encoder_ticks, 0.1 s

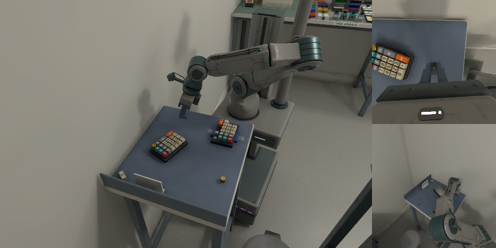R joints -62 47 -109 127 43 60 8, 393 -156 918, 7 -29 -95, -97 -26 0, 14. Torso joints 363. Base. Camera 1063 278 1563, -63 -40 -66, -50 87 -4
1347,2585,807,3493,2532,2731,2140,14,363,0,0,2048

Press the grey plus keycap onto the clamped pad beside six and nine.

1186,2513,744,3553,2522,2674,1944,0,362,0,0,2048
